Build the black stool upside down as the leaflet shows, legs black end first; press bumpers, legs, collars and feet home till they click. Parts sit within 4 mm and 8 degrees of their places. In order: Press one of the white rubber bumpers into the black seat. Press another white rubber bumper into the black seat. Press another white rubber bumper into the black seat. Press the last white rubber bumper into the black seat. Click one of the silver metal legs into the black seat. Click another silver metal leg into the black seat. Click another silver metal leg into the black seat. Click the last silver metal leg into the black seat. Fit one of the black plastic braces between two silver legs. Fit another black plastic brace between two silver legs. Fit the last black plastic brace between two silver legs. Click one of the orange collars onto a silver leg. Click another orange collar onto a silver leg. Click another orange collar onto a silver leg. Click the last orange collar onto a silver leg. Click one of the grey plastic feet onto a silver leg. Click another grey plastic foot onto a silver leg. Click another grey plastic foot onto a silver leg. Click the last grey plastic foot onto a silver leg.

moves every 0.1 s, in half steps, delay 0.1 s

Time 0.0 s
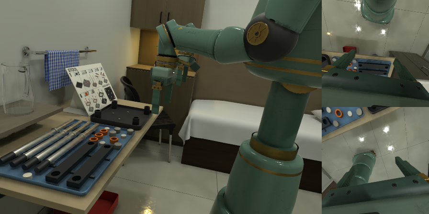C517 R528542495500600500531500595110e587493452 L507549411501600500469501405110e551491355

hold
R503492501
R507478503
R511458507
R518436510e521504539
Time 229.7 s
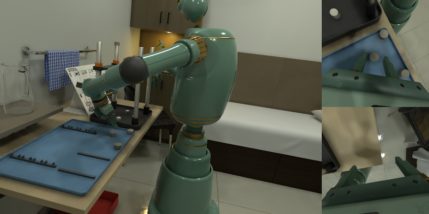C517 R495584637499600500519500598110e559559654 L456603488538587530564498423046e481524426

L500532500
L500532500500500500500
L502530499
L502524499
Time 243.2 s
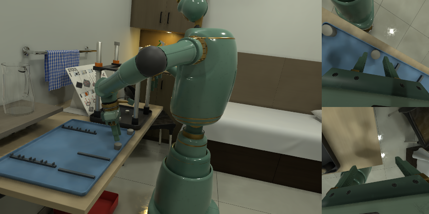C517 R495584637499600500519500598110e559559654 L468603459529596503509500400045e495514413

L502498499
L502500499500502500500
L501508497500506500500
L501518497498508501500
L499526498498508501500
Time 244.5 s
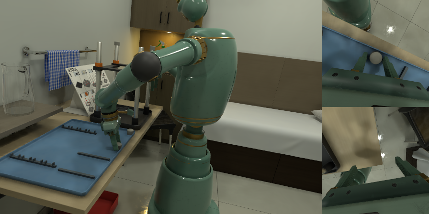C517 R495584637499600500519500598110e559559654 L468614459529596500502499400045e491518416

L500498500500500500460
L500498500500500500460
L500500500500500500463
hold
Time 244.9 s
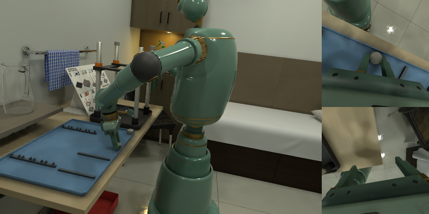C517 R495584637499600500519500598110e559559654 L468614459529596500502499400031e491518416

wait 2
L502488499
L502476499
L501458502500498500500
L499442505500496500500
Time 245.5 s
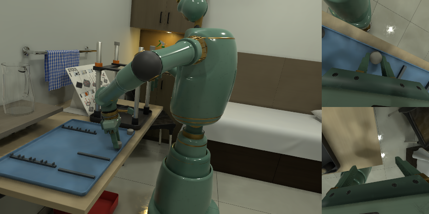C517 R495584637499600500519500598110e559559654 L468612458528596500502500400031e492517415

L492428514500490500500
L487422524500482500500e503470493
L479414536500474500500
L474410543501468497500
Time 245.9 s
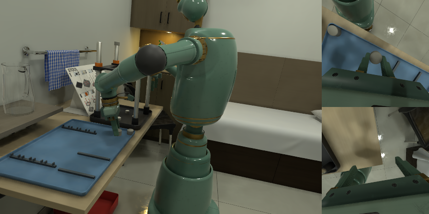C517 R495584637499600500519500598110e559559654 L466597462527596502510500401031e494512413

L472410547502464499500
L471408550502464499500
L470408551502464499500
L469408549500462500500
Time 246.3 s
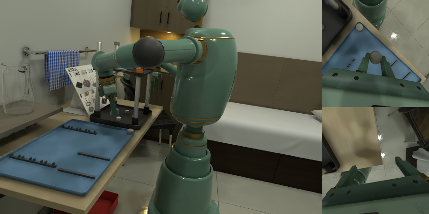C517 R495584637499600500519500598110e559559654 L460577471526596509535499406031e492507414

L470408548500464500500
L471408550502464499500
L470408551502464499500
L470408551502464499500
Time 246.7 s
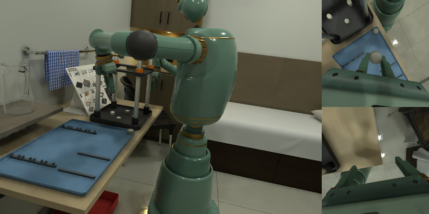C517 R495584637499600500519500598110e559559654 L453556482523596515560499420031e486502418

L469408549501464502500
L470408548501464502500e469462535
L470408548502464499500e470456539
L470408548502464499500
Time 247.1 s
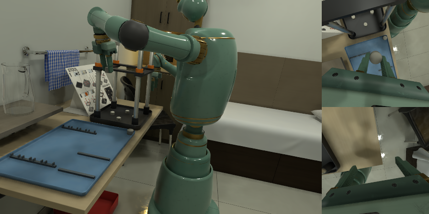C517 R495584637499600500519500598110e559559654 L445536492517596520579499439031e478495425

L469410546501464502500
L469410546501464502500
L469410546500464500500
L470418548500466500500
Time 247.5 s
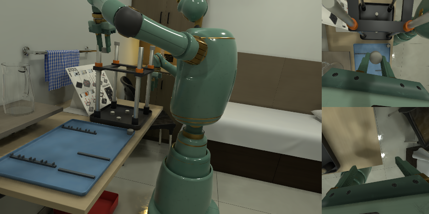C517 R495584637499600500519500598110e559559654 L438516503511596524593498464031e472485435

L464438554500466500500
L462464558500466500500
L460492559501468502500
L463510555501474502500
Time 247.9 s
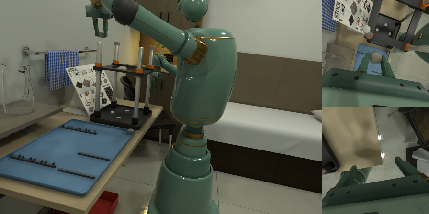C517 R495584637499600500519500598110e559559654 L429502514505597525599497490031e467477449

L471514538501482502500
L483510522501488502500
L493504509
hold
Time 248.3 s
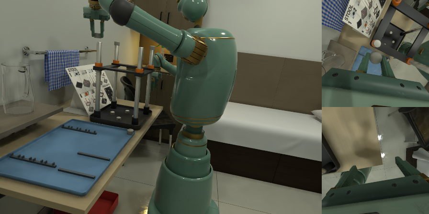C517 R495584637499600500519500598110e559559654 L423504523501597526600498506031e464477457

L500500500
hold
L501500502
L502502508
L501504518
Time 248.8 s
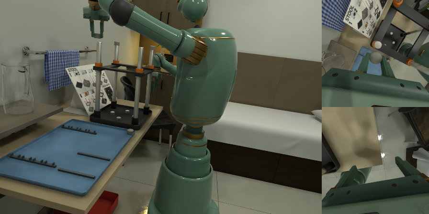C517 R495584637499600500519500598110e559559654 L422504524500597526600498506031e463477458

L501506530497498499500
L501508537
L501510530498500501500
L501512518
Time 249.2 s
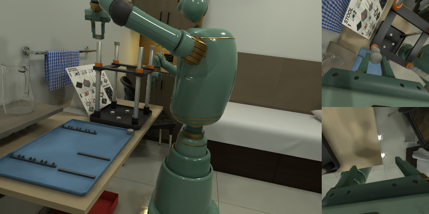C517 R495584637499600500519500598110e559559654 L422506530501597524600497507031e462477463

L500514507
L501514502
L502510499
L502506499
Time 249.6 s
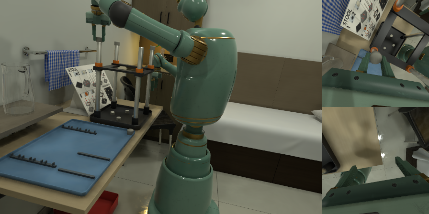C517 R495584637499600500519500598110e559559654 L422509532500597524600498507031e461479464

L500502500
L500500500
hold
hold
L500502500
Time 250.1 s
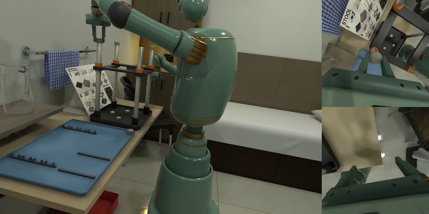C517 R495584637499600500519500598110e559559654 L422510532500597524600498507031e461480464

L500506500
L502512499
L502516499
L500518500
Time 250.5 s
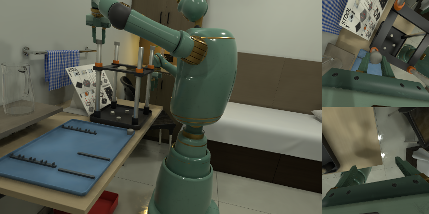C517 R495584637499600500519500598110e559559654 L422512532500597524600498507031e461481463

L500518500
L500522500
L498524501
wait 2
L498514501
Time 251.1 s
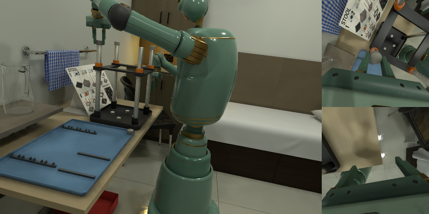C517 R495584637499600500519500598110e559559654 L423512532500597525600499507031e461482462

L500506500
L500500500
L500494500
L500492500
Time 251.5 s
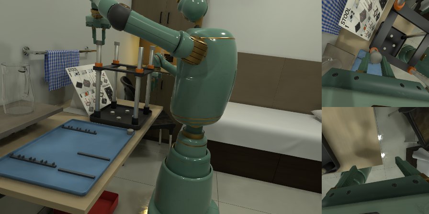C517 R495584637499600500519500598110e559559654 L422512532501597525600498507031e461481463

hold
hold
L500496500
L500500500498500501518
hold
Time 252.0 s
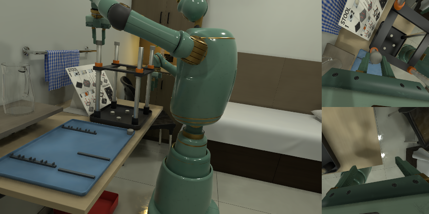C517 R495584637499600500519500598110e559559654 L422512532501597525600498507031e461481463

hold
hold
hold
L502492499
L502482496
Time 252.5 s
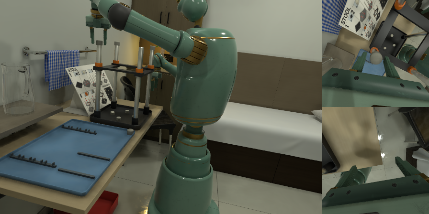C517 R495584637499600500519500598110e559559654 L422512532500597524600498507049e461481463

L504464488500498500500
L509452480
L527452468498494501500
L545462455496486500500
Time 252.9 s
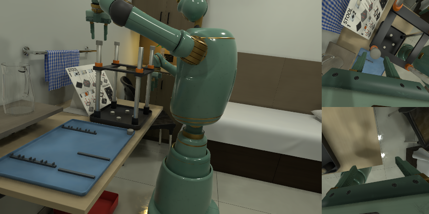C517 R495584637499600500519500598110e559559654 L423505530500597524600498507049e462477462

L565478445493482500500
L581492440492478498500
L585498440492476498500e525508436
L587500439491476496492
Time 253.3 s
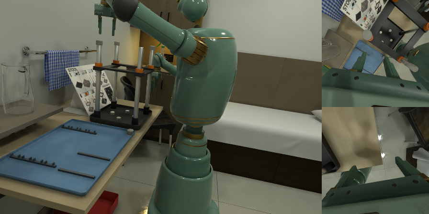C517 R495584637499600500519500598110e559559654 L437500519497598519598499521049e468474450

L587504439491476493500
L585510443492476495500
L570528454492478495500
L552552467492482495500
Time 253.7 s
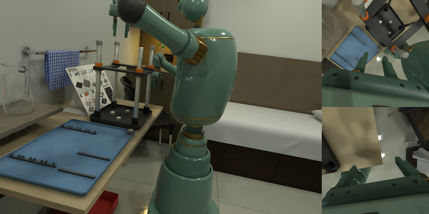C517 R495584637499600500519500598110e559559654 L456501506496599512592499538041e475476437

L531578482495486496500
L518596491495488496500
L513602495496490498500
L512602497496490498500
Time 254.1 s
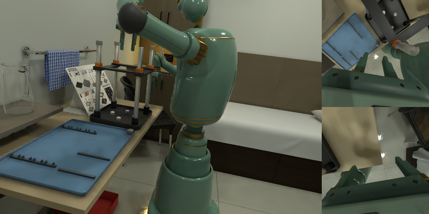C517 R495584637499600500519500598110e559559654 L464517501497600507587499549041e476485430

L512604497496490498500
L512604497499490498500
L511604496499490498500
L511604496496490498500
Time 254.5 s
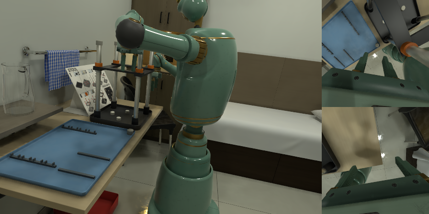C517 R495584637499600500519500598110e559559654 L467540501498600505583499556041e476497428

L512602497497490499500
L512602497497490499500
L511602496497490499500
L511604496499490498500
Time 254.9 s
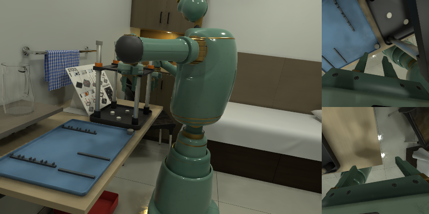C517 R495584637499600500519500598110e559559654 L470564500500600502578499562041e476509427

L512602497499492498500
L514600496497492499500
L516590495497492499500
L516580495499494498500
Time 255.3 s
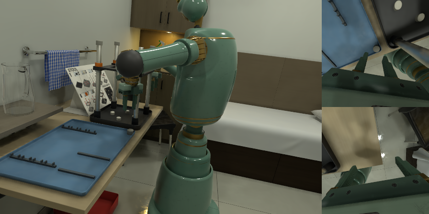C517 R495584637499600500519500598110e559559654 L473587499502600500574499568041e477521428

L512556497500496500500
L509534499
L504514500
hold
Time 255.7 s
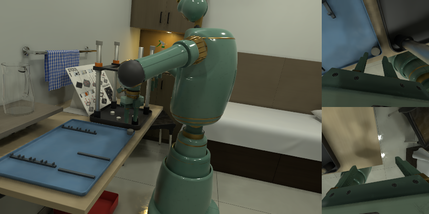C517 R495584637499600500519500598110e559559654 L476600498502600499571499570041e479528430

hold
hold
hold
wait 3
L501510497499498498500
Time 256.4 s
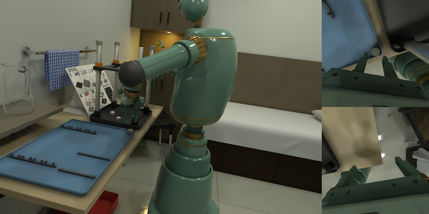C517 R495584637499600500519500598110e559559654 L476600498502600499571499570041e479528429

L501520497
L502528499
L502534499e500510504
L502534499
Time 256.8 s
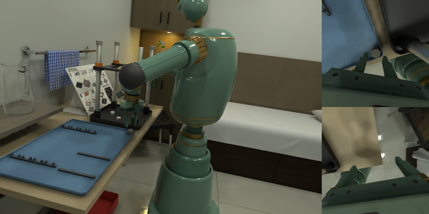C517 R495584637499600500519500598110e559559654 L476606498503600499571499571041e479530430

L501528502
L500522500
L502514499
L500508500
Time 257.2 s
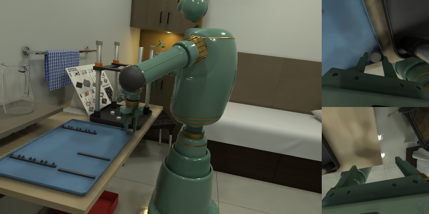C517 R495584637499600500519500598110e559559654 L476611498503600499571499571041e479532431

L500502500
hold
L500500500500500500460
hold
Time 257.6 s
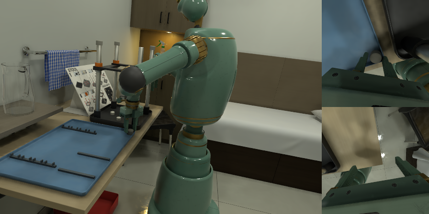C517 R495584637499600500519500598110e559559654 L476612498503600499571499571040e480533431

hold
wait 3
L500490500
L500476500
L500458500
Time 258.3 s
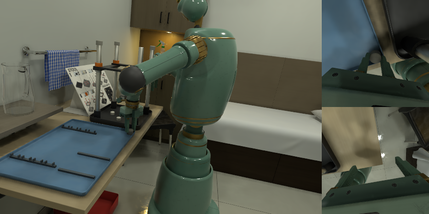C517 R495584637499600500519500598110e559559654 L476611498503600499571499571031e480532431

L500442500
L497426499
L496414500500504500500
L494404501499506498500
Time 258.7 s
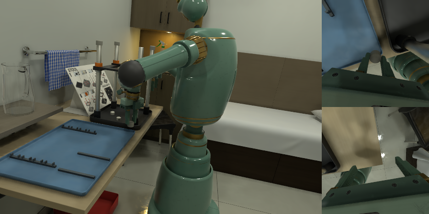C517 R495584637499600500519500598110e559559654 L476599498503600499571499571031e479526429

L490396503499506498500
L488394503500508500500
L489392502500508500500
L490394503499508498500
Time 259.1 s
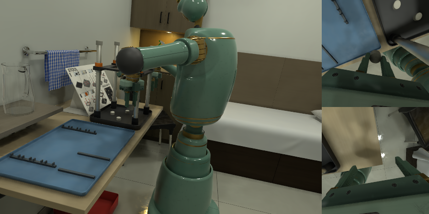C517 R495584637499600500519500598110e559559654 L473577498502600499574499567031e477515427

L489394504499508498500
L488392503499508498500
L489392502499508498500
L490394503500508500500
